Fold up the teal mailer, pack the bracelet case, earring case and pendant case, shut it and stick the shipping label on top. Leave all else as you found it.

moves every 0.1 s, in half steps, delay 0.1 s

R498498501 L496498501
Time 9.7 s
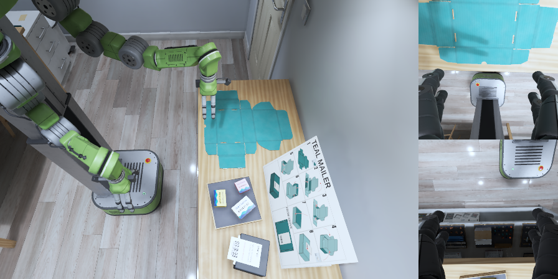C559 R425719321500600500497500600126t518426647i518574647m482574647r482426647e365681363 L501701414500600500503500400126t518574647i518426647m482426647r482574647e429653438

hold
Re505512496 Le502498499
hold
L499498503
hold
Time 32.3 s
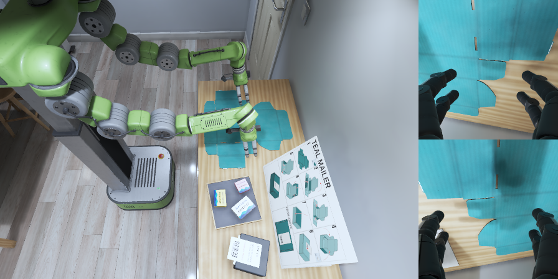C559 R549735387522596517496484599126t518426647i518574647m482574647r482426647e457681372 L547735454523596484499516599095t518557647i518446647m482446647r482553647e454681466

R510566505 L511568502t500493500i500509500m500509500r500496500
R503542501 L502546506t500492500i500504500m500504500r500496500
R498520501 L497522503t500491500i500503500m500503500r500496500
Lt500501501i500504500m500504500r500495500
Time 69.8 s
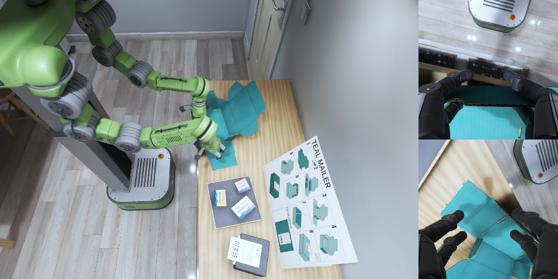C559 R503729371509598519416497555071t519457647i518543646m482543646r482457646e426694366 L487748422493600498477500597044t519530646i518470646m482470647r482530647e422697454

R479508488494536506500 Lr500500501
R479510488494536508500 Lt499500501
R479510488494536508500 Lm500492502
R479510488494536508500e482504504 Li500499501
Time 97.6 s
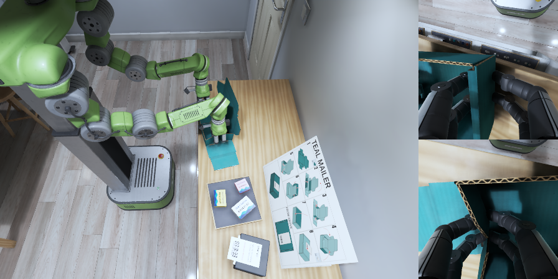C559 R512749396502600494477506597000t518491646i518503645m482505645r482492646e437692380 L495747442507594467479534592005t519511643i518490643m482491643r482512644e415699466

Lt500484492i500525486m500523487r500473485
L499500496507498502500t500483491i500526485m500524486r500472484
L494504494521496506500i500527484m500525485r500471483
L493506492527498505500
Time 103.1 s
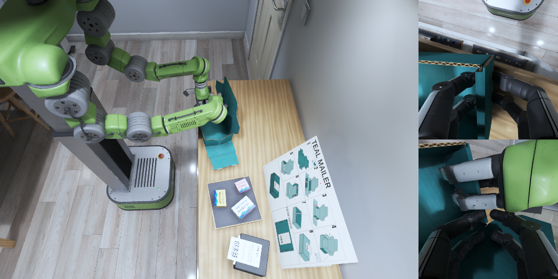C559 R510728439503565576499424565007t518488646i518510647m482511647r482486646e432692376 L494747441505597478476522594004t518511644i518491643m482491643r482511643e415698464

R494520515t500504500i500495500m500495500r500504500
R497522503t500504500r500504500
R497524499t500504500r500505500
R497526499r500505500
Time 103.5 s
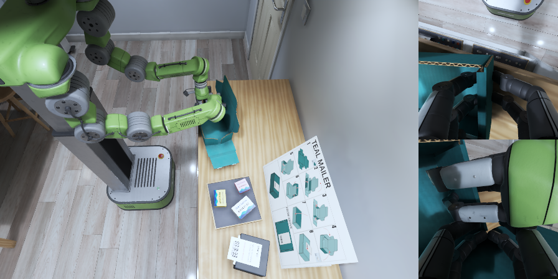C559 R509732444504565576499424565000t518496645i518508648m482505647r482491647e431693378 L494747441506597478476522594004t518510644i518491643m482491643r482511643e415698464

R497530499t500497502i500495498m500498499r500501500
R497530497t500501499i500483492m500488494r500510495
R497528497t499507496i500470484m500475486r500523487 Lt500481490i499524487m499523488r499471483
Rt499512491i500458472m500465476r500534477
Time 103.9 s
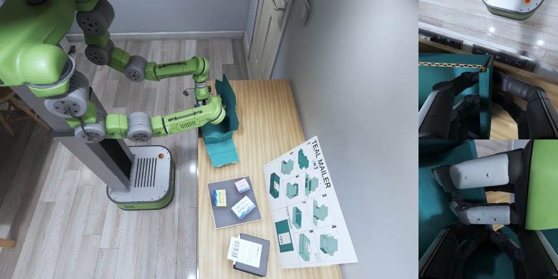C559 R509735443504564577499423564000t519504641i518512649m482505647r482493646e432694377 L494747441506597478476522594004t518511644i518491642m482492643r482511644e415698464

R496520499t499510493i500460475m500467478r500530480
Rt500506497i500466481m500472484r500524486
Rt500503500i500472486m500477489r500517491 Lt500484491i499522488m499521489r499474485
Rt500499502i500478491m500484493r500511495 Lt500486493i499518491m499517492r499478488
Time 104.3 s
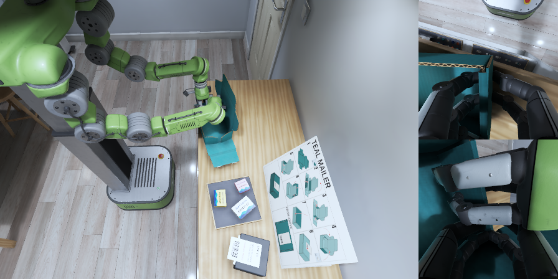C559 R509735443504564577498423564000t519504640i518511648m482505647r482495645e432694377 L494747441506597478476522594004t518510644i518491643m482492643r482511644e415698464

Rt499495504i500484494m500489496r500506498 Lt500488494i499515493m499514494r499480490
R497520497i500483493r500506497 L497504497t500490495i499513495m499511496r499482492
R496520495 L496508495501498502500t500491496i499511496m499510497r499484493
R497520492 L494510494i499510496m499509497r499485493
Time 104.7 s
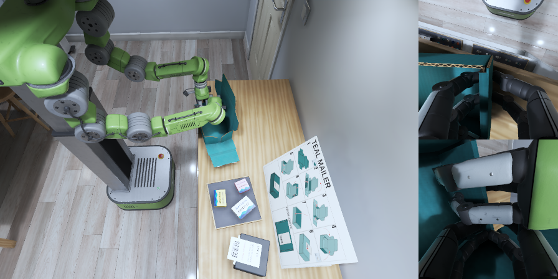C559 R509735443504564577499423564000t519505641i518512649m482505647r482494646e432694377 L494747441506597478475522594004t518511644i518491643m482491644r482511644e415698464

R498520494 L493510492503498501500t501492496i499510496m499509496r499485493
R497520497497500499500 L493512492i499510496m499509496r499486494
Lt501493497i499509496m499509496r499487494
L492510494i499509496m499508496r499487494
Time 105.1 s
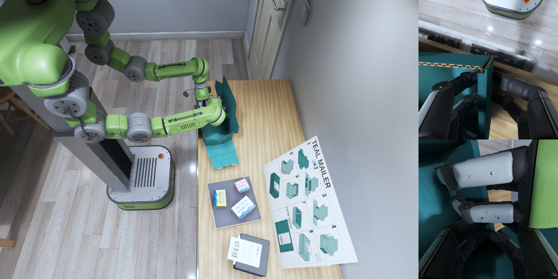C559 R509735442504564577498423564000t519505641i518512649m482505647r482493646e432694377 L494747441506598480474520594005t519511643i518490643m482490644r482511644e415698464

Li499508497m499508497r499487495
Li499508497m499508497r499488495
Li499508497m499508497r499488495
R496514499i500483493m500490495r500507497 Lt500491496i499512495m499512495r499484493
R494492502t500484505i500494496m500501498r500497499 Lt500483491i499523487m499523487r499473485
R495468498496498499500t500468507i500515499m500522501r500478502 Lt500482491i499525486m499525486r499472484
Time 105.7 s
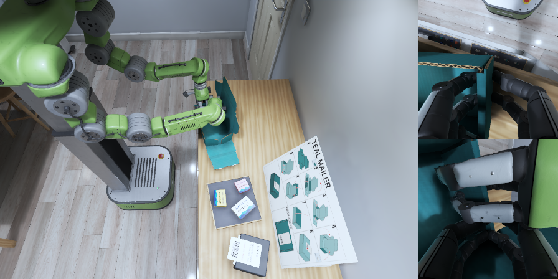C559 R509735442504564577498423564000t519504641i518512649m482505647r482493646e432694377 L494747441506598480474521594005t519511643i518490643m482490644r482511643e415698464

R500452470491496499500t500458505i500530498m500535500r500467501 Lt500482491m499525486r499472484
R505450435486492496500t500465502i500532499m500534500r500468500 L494508496501500502500i499526485
R504462425477488493500t500476499m500527498r500479499 L494506496508500504500i499526485m499526485
R498478431468486492500t500491499m500512499 L496504493517500507500i499526485m499526485r499474485
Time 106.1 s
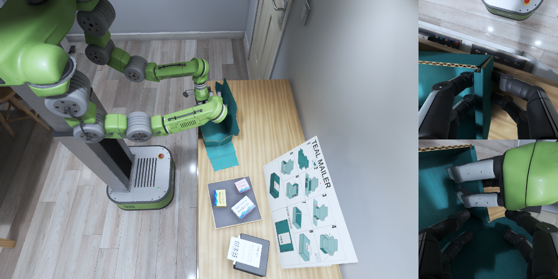C559 R509728436503568573496427568052t519465647i518533648m482532648r482467648e432691376 L493747441506598480474521594003t519509643i518490643m482490644r482509643e414698464

R491486437463484491500m500504500 L496502493523500507500
R490486440463484491500 L498500494523500505500
R488486441462484494500t500501500i500501500 L497500499514500504500
R490488440462484494500
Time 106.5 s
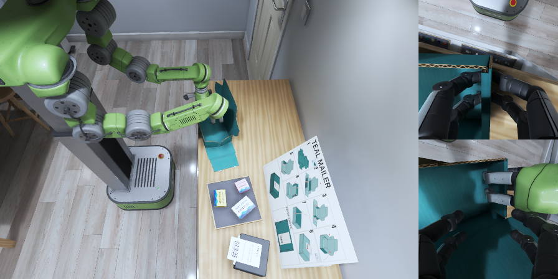C559 R509724423501583556484445582070t519456646i518542647m482544647r482457647e433687375 L493747440502600494473506596003t519510643i518490643m482491643r482510643e418696461

R493492437460486495500
R496498432461490497500 Li499525486m499525487r499473484
R500502426460496499500
R505506422458498500500 L498500501500502500500
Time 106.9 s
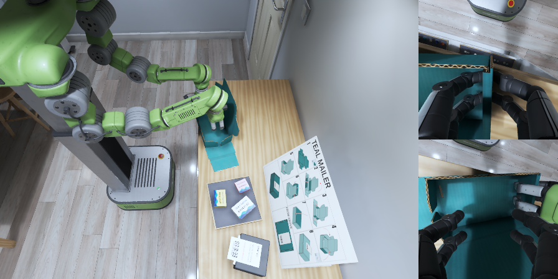C559 R507724409500595532474469591070t519457646i518543647m482543647r482457647e434683376 L493747440501600496473504596003t519510643i518491643m482491643r482510643e418696461

R507510422458498502500e516502503 L503500503500506500500e502498499
R503512423463502502500 L507502508500512500500
R483508432482512504500 L513502514500518500500
R460508444502522506500 L519500519500524500500
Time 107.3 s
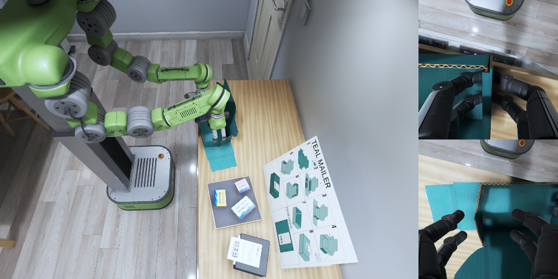C559 R509726391499600504475496597070t519457646i518543647m482543647r482457647e436683376 L494747441501600496479504598003t519510643i518490643m482491643r482510643e419695461

R448508452515528507500 L522500520502526499500
R448508454518530509500 L521502518502528499500
R448508452518530509500 L523502518500528500500
R447512450520530508500 L525500517500528500500
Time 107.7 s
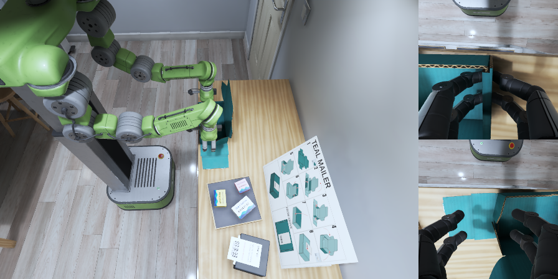C559 R499727381496599515495485599070t519457646i518543647m482543647r482457647e427683370 L499747445500600496498504600003t519510643i518490643m482491643r482510643e423695461

R445520445523526507500 L524500515500528500500
R444530437527520505500 L524500513500526500500
R446540428530512502500 L518500511500520500500
R451546424533508497500 L513500506501516497500
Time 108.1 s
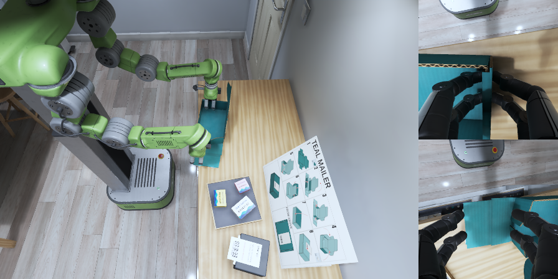C559 R488732369496594533512468594070t519457646i518543647m482543647r482457647e417685365 L504747448498600496517504599003t519510643i518490643m482491643r482510643e429694462

R452552421535504497500e485512486 L506502504e508510499
R455552429530502496500 Le506510500
R472532455518500498500 L500500500500500500500
R488512483
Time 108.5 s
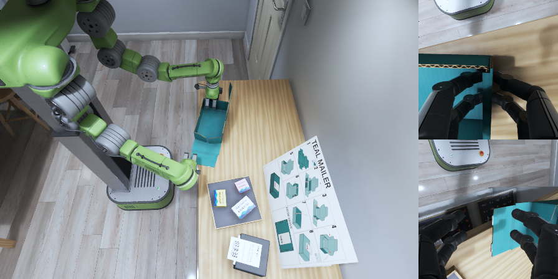C559 R479742354500584554514447584070t519457646i518543647m482543647r482457647e412688360 L506747448499600496522504598003t519510643i518490643m482491644r482510643e430695462

R497500499500500500500
hold
hold
hold
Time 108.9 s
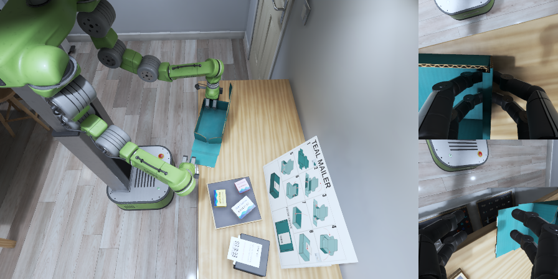C559 R478743353500584555514446583070t519457646i518543647m482543647r482457647e412689359 L506747448499600496522504597003t519510643i518490643m482491644r482510643e431695462

hold
R499498503
hold
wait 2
R485528493513502494500 L496500499504500499500t500491496i500513494m500513494r500485493
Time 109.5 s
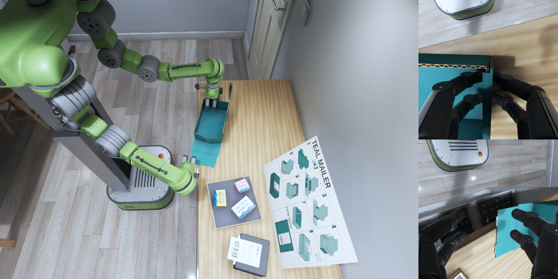C559 R478743354500584555514446583070t519457646i518543647m482543647r482457647e412689359 L506747448499600496522504597003t519510643i518491643m482491644r482510643e431695462

R471562484525504485500 L495498498508500499500t501500500i500501500m500501500r500499500
R467586484530504481500 L494498496510500499500t500501500i500499500m500499500r500501500
R475594489523506481500 L496498495509500497500t500501500i500498500m500498500r500501500
R486600503512506485500 L496500495509500497500t500501499i500498500m500498500r500501499
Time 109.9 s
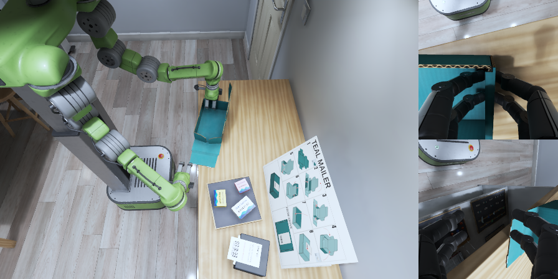C559 R474753352507575566510434574070t519457646i518543647m482543647r482457647e410694357 L505747448500600501522499598007t519512644i518489643m482490644r482512644e430695461

R494598515502504489500 L498500494508500497500t500502499i500498500m500497500r500501499
R499562515 L498502494506500498500t500511501i500489502m500488502r500510501
R500524506497502497500 L498502494t500515502i500485502m500484502r500516502
L496504495t500514502i500485502m500485502
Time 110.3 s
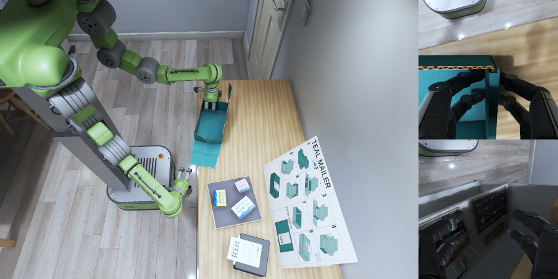C559 R473771353515570570507428570070t519457646i518543647m482543647r482457647e409703357 L505748446501600507522493597019t519518644i518483644m482483645r482517644e429696459

R498498507 L494506496t500508502i500490502r500510502
R505500528 L496510495m500495501
R510500549 L496516495i500497501m500495501
R510486541 L496522495t499501500i500495501m500494501
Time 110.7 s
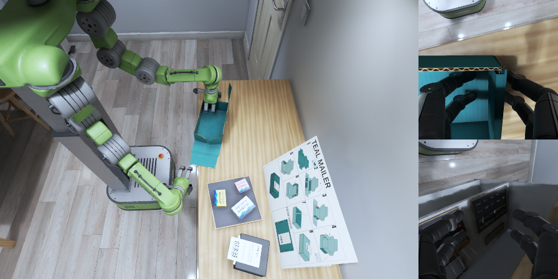C559 R474772357515570570507429570070t519457646i518543647m482543647r482457647e408703358 L505748445502600507522493597039t519529647i518474645m482475645r482530647e429696459

R505468521 L496526495i500493502m500492502
R505458509 L496526495i500491503m500490503
R503460508 Li500489504m500487504
R504458507501498504500 Li500487505m500485504
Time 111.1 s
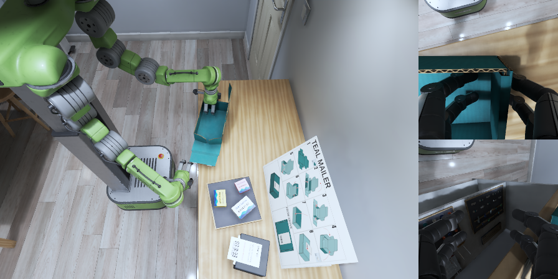C559 R475765361516570569507429570070t519457646i518543647m482543647r482457647e405702361 L505749444502600506522494597036t518530647i518478643m482478644r482530647e430696458

R504456505503496508500 Li500485505m500483505
R505454502503496509500 Li500483506m500481505
R505454502503496509500 Li500482506m500480505
R507456508503496509500m500501499 Li500481506m500479505
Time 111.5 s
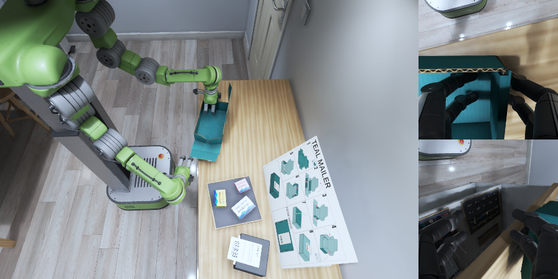C559 R475756362511570570509429570070t519457646i518543647m482542647r482457647e406698361 L505749445502600506522494597037t518530647i518477644m482477644r482530647e430696458

R509460514501496510500 Li500480505m500478504
R510460516501496510500m500502499 Li500478505m500477504
R513458519503496508500m500503500 Li500477505m500476504
R522452526500496506500m500504500 Li500476504m500475503
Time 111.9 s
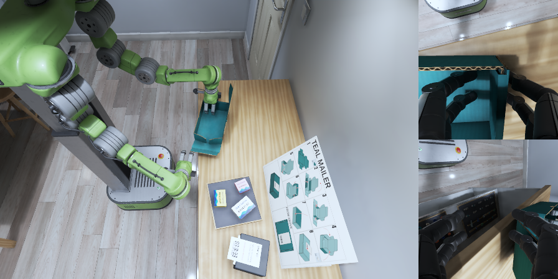C559 R476748364505570571511429570070t519457646i518543647m482541646r482457647e408694360 L505748445502600506522494597038t518530647i518476645m482475645r482530647e430696458

R528448533498498505500 Li500475504m500476503
R520464523m500505500 Li500475503m500477502
Lm500480502
R503500503503498501500m500505500 L490532497i500478502
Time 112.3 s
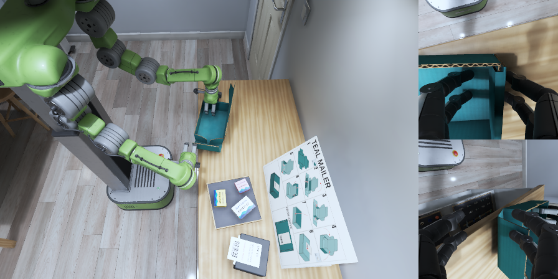C559 R480739369502572570513431571070t519457646i518543647m482541646r482457647e410689361 L505748444502600505522495597043t518530647i518471647m482467647r482530647e430696458

Rm500506500 Li500478502m500483502
Lm500484502
R502500499m500506500 Lm500485502
Rm500506501 Lm500486502
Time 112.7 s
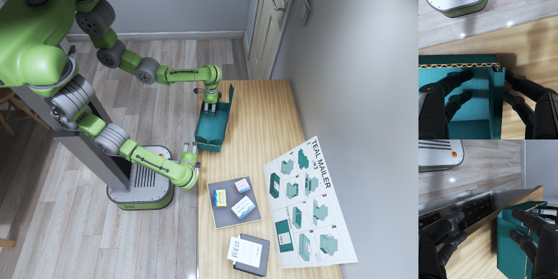C559 R480739370501571571513430570070t519457646i518543647m482542646r482457647e411689360 L505748444502600505522495597044t518530647i518470647m482466647r482530647e430696459

R511490496509504495500m500507501
R522480490518506492500 Li500477502m500487502
R530474488525508487500 Lm500488502
R533476491527508487500m500503500 Lm500489503
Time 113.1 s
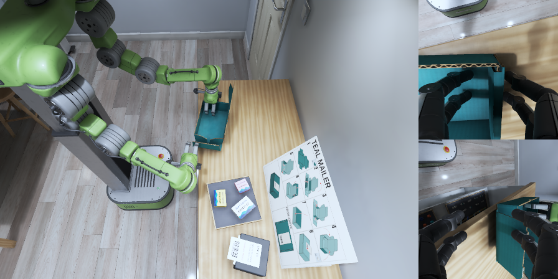C559 R483736369506564576512424564070t519457646i518543647m482545647r482457647e412689359 L505748444502600505522495597044t518530647i518470647m482466647r482530647e430696459

R544486506526508489500m500502500
R556498523523508492500m500501500 Lm500490503
R556506540517508494500m500498499 Lm500490502
R545510552509506497500m500496499 Li500479502m500491502
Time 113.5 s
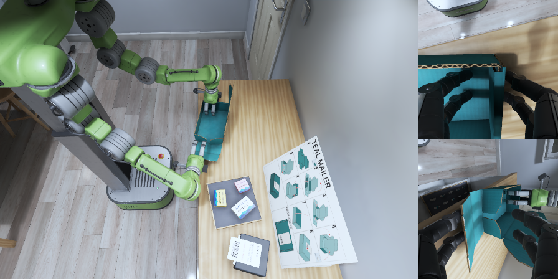C559 R492733372514549586509413548070t519457646i518543647m482547647r482457647e417690356 L505748444503600504522495597045t518530647i518469647m482467647r482530647e430696459

R529504547
R513496532502502499500m500498500 Li500480502m500492502
R506488519r500501500
R504484518 Lm500493502
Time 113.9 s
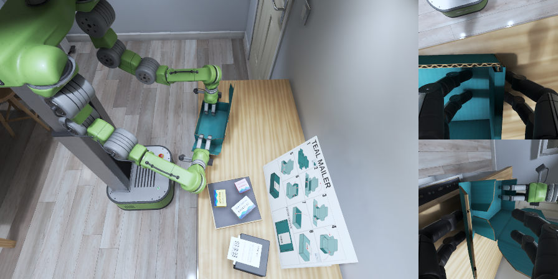C559 R497734379516547587509412546071t519456646i518543647m482544646r482456647e419692357 L505748444503600504522495597045t518530647i518469647m482467647r482530647e430696459

R505482520 L491532499
R505484521r500502500 Lm500494502
R506484523t500502501 Li500481502
R506484523504500501500r500502500
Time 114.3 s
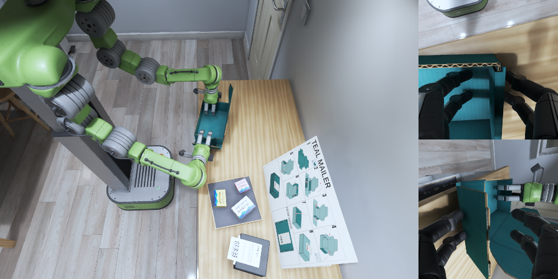C559 R498730383517547587509412546071t519456646i518543647m482543646r482456646e418691359 L505748444502600504522495597045t518530647i518469647m482468647r482530647e430696459

R506488517r500502500 Lm500495502
Lm500495501
R501500504 Lm500496501
Rt499501500 Li500482502
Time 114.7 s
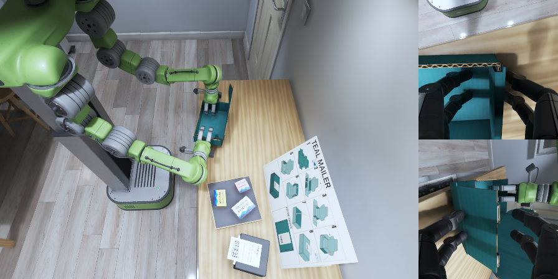C559 R498727386517545588509411544070t519457647i518543647m482543646r482457646e418691360 L505748444502600504522495597045t518530647i518469647m482468647r482530647e430696459

R503500501502500499500 L492532501505498502500m500497501
R503498503509500497500
R504492505520500495500t500501499r500501501 Lm500497502
R505492509526500495500 Lm500498502
R506492513526500495500
